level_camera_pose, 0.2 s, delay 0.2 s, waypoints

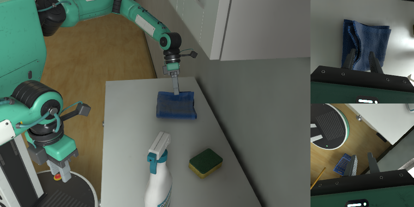R -217 494 396, 1 100 0, 84 -1 -55, 28. L 103 584 901, 16 89 -44, -13 -42 -90, 35. Camera 645, 1 59 81, 100 -2 0
R446624349501600500584499445028 L526646475516589456487458410035

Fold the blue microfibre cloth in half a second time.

R446624349501600501584499445028 L525642479514594468489470405035
